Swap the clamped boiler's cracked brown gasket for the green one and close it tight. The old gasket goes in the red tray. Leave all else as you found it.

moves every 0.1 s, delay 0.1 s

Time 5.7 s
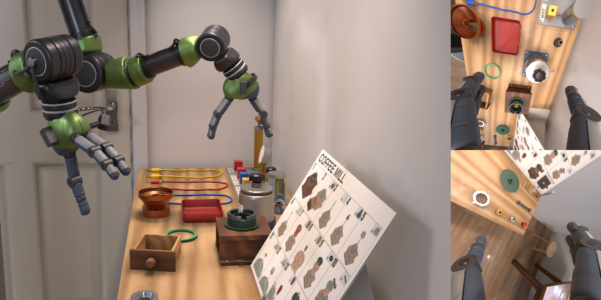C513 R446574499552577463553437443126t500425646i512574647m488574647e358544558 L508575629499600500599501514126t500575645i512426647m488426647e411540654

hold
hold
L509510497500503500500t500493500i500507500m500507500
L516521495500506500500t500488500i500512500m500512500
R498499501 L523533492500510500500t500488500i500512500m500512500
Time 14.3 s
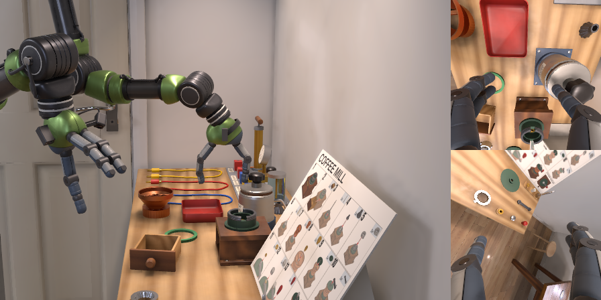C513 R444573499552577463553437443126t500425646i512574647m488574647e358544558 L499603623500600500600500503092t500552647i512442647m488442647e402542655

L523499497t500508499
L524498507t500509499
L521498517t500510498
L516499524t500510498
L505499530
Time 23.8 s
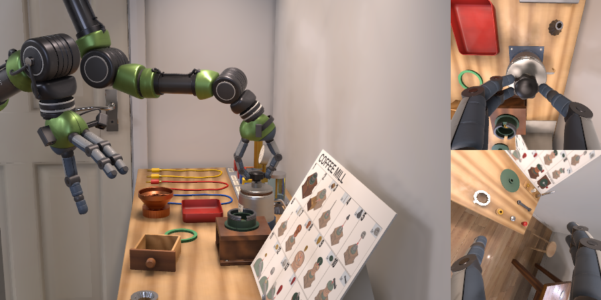C513 R445574499552577463553437443126t500425646i512574647m488574647e357544558 L519601626500600500600500502037t500530646i512474647m488476647e419537652

Lt500495499i500503499m500503499
Lt500489498i500506498m500506498
Lt500485496i500509497m500510497
hold
Lt500486496i500511497m500511497
L499499500500497500500
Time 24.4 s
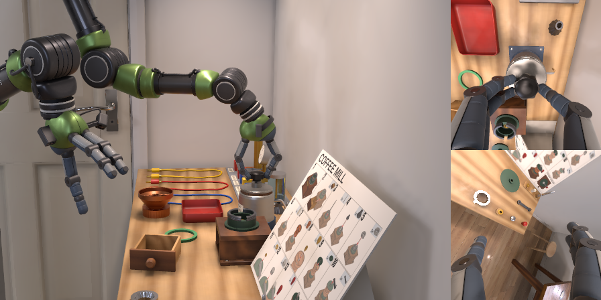C513 R445574499552577463553437443126t500425646i512574647m488574647e357544558 L519601626500600500600500502034t500527645i512476647m488478647e420537652

L498499500500479500500
L499499500500461500500
L499497500500461499500
L499496500500475499500
L499496501
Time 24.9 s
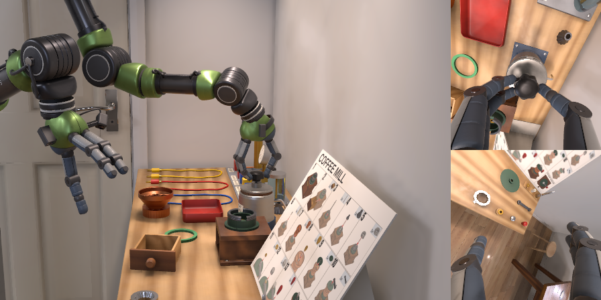C513 R445574499552577463553437443126t500425646i512574647m488574647e357544558 L519601626500600500594500533033t500527645i512476647m488478647e422535649

L499497501
hold
hold
hold
L499495500
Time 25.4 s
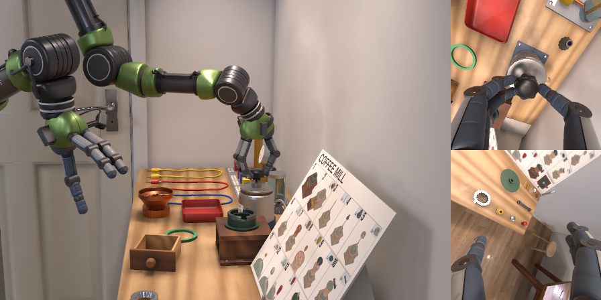C513 R445574499552577463553437443126t500425646i512574647m488574647e357544558 L519600626500600500591500541033t500527645i512476647m488478647e422535649

L499491500
L499487500
L498485502
L497483509
L495483519500501500500
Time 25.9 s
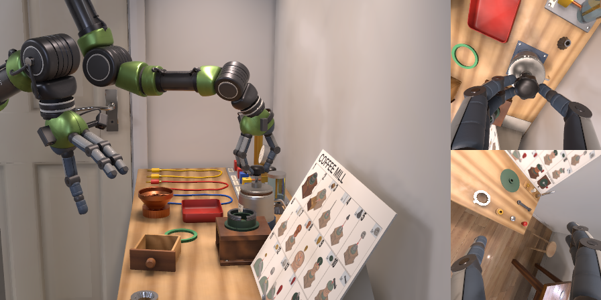C513 R445574499552577463553437443126t500425646i512574647m488574647e357544558 L519596626500600500591500541033t500527645i512476647m488478647e422535649

L492488535
L488495550500503500500
L486501561500503500500
L485509563500504500500
L487526552500504500500
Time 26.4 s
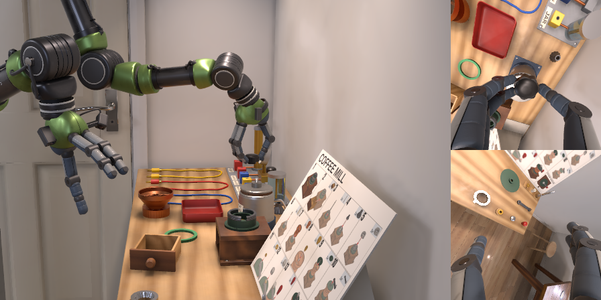C513 R445574499552577463553437443126t500425646i512574647m488574647e357544558 L516592640500600500592500539033t500527645i512476647m488478647e415539655

L491546537501504500500
L494561520501503500500
L498567509501503500500
L499563503
L499556501
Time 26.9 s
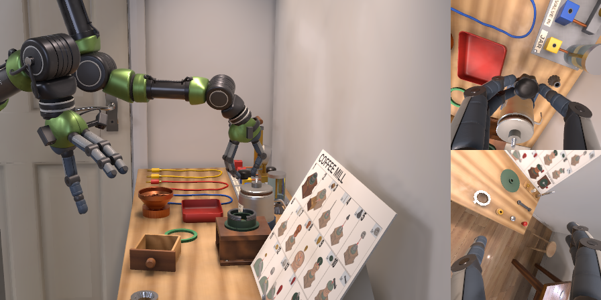C513 R445574499552577463553437443126t500425646i512574647m488574647e358544558 L512611655500600500594500534033t500527645i512476647m488478647e411540659

L498544500
L498533500
L498523500
L499516500
L499509500
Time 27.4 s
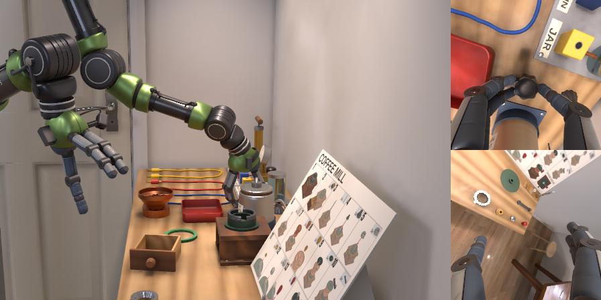C513 R445574499552577463553437443126t500425646i512574647m488574647e357544558 L512630655500600500594500533033t500527645i512476647m488478647e417538659

hold
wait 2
Lt500490498i500509498m500508498
L500498501t500497499i500503499m500503499
Lt500501500i500499500m500499500
L499495500t500502500i500498500m500498500
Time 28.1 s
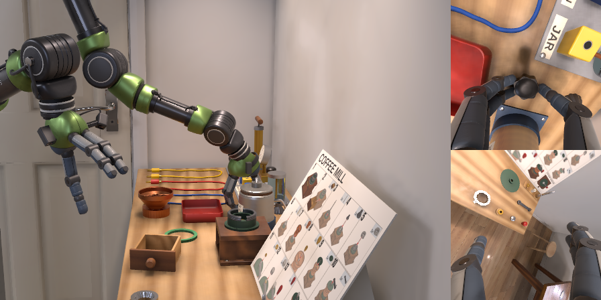C513 R445574499552577463553437443126t500425646i512574647m488574647e357544558 L512632655500600500594500533034t500528645i512476647m488478647e419538658

L499482500t500503500i500497500m500497500
L499465500t500504500i500496500m500496500
L499447501t500505500i500493500m500492500
L499436500t500502500i500495500
L499430498
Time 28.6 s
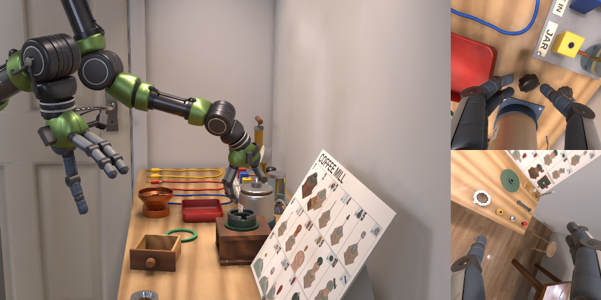C513 R445574499552577463553437443126t500425646i512574647m488574647e357544558 L513623656500600500594500533044t500533645i512471647m488473647e414539659

L500430493
L504441478
L508455461
L513474445499499500500
L515488437
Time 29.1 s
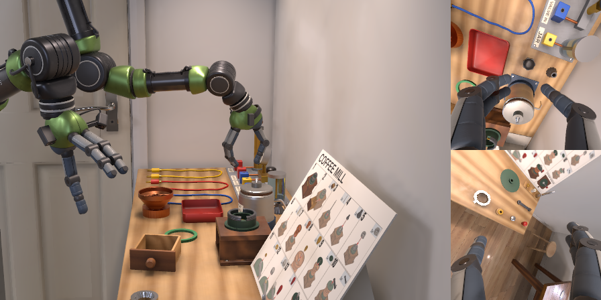C513 R445573499552577463553437443126t500425646i512574647m488574647e358544558 L514597650500600500594500533049t500533645i512468647m488468647e411540658

L514505440
L511516449
L506525468
L502527485500500500500
L500525497
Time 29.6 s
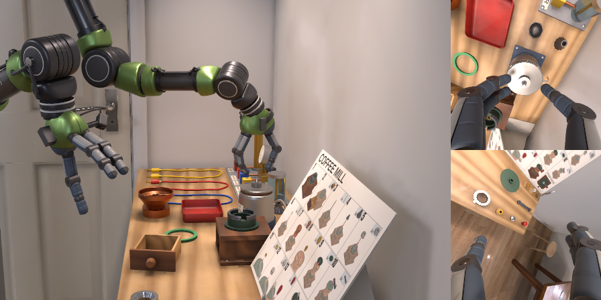C513 R445574499552577463553437443126t500425646i512574647m488574647e357544558 L520598627500600500594500534049t500533645i512468647m488468647e421536650

L499519501
L499511501
hold
hold
Li500500499
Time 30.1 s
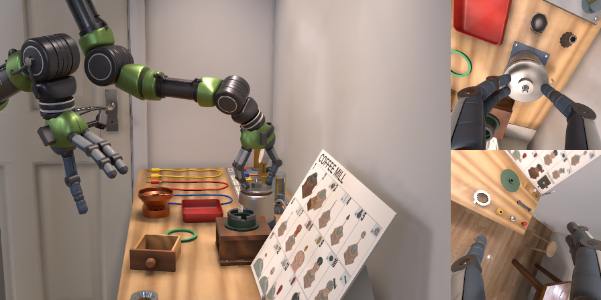C513 R445574499552577463553437443126t500425646i512574647m488574647e357544558 L520606626500600500594500534049t500533645i512468647m488468647e423535649

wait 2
Lt500495500i500505500m500506500
Li500504500
Li500504500
Lt500495500i500504500m500506500
Lt500495500i500504500m500506500
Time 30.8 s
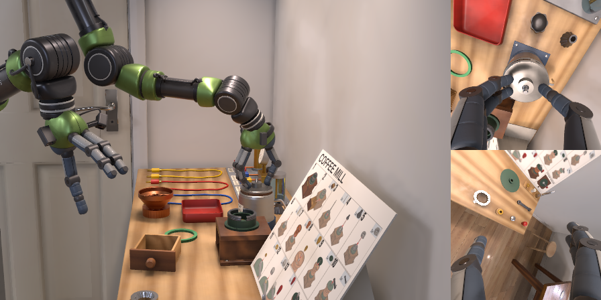C513 R445574499552577463553437443126t500425646i512574647m488574647e357544558 L520606626500600500594500534040t500529645i512472646m488472647e423535649

Li500504500
Lt500495500i500504500m500506500
Lt500495500i500504500m500506500
Li500504500
Lt500496500i500504500m500506500
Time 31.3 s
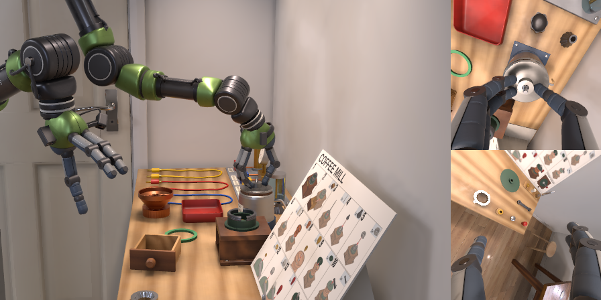C513 R445574499552577463553437443126t500425646i512574647m488574647e357544558 L520606626500600500594500534026t500521645i512478646m488479647e423535649

Lt500496500i500504500m500506500
Lt500498500i500504500
Lt500501500i500504500m500506500
Li500504501m500501500
Li500504501
Li500505500
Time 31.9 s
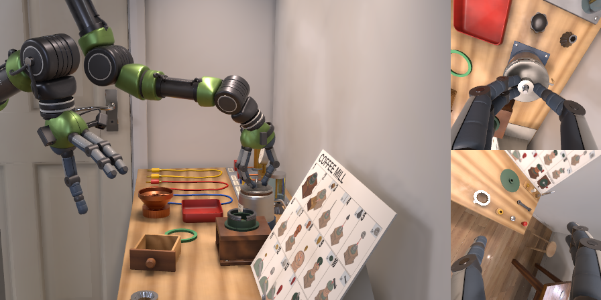C513 R445574499552577463553437443126t500425646i512574647m488574647e357544558 L520606626500600500594500534020t500521646i512484647m488484647e423535649

Lt500495499i500504499m500505499
L500501501t500485494i500511495m500513495
Lt500476489i500517492m500520492
Lt500475487i500520490m500521490
Lt500476488i500519491m500520491
hold
Lt500477489
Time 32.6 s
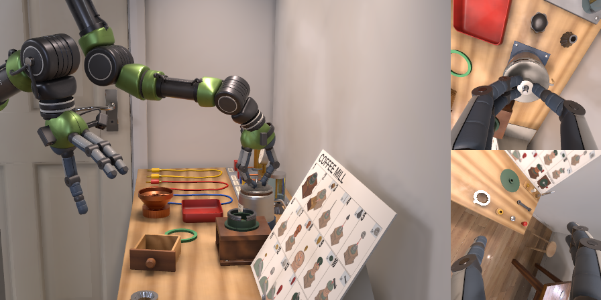C513 R445574499552577463553437443126t500425646i512574647m488574647e358544558 L520606626500600500594500534014t500518644i512487646m488487646e423535649

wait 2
L499495501
L499490501
L499484501t500479491i500517493m500518493
L499480500t500484494i500513495m500514495
L499478500t500482492i500515493m500516493
L499478501t500483493i500515493m500516493
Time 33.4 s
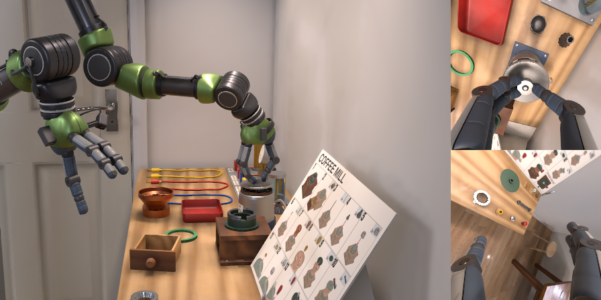C513 R445574499552577463553437443126t500425646i512574647m488574647e357544558 L520602626500600500594500534014t500517644i512486646m488486646e422535649

L499480501t500484494i500514494m500515494
L498483501t500482492i500516493m500517493
L491485500t500479491i500518492m500518492
L480487499t500477489i500520491m500520491
L464490498
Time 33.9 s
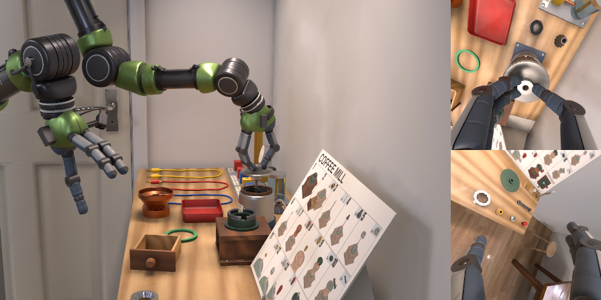C513 R445574499552577463553437443126t500425646i512574647m488574647e357544558 L519594626500600500594500534014t500518644i512486646m488487646e421536650

L450495497
L438499497
L431500497
L428501496
L427501496
